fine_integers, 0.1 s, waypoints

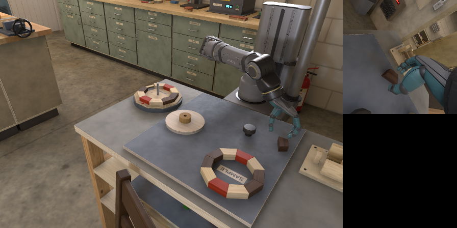R 425 236 66, 18 3 -98, -18 98 0, 44, tips 13 11 104, 18 67 105, 4 68 105. Base. Camera 1136 350 535, -66 -52 -55, -63 78 1
42507,23611,6611,-2611,29472,182,4351,1278,1138,10448,1785,6715,10529,362,6783,10543,0,0,0

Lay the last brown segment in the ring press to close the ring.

42680,25288,5789,-4777,29007,520,4435,1290,1056,10448,1781,6731,10529,367,6841,10497,56,-38,1
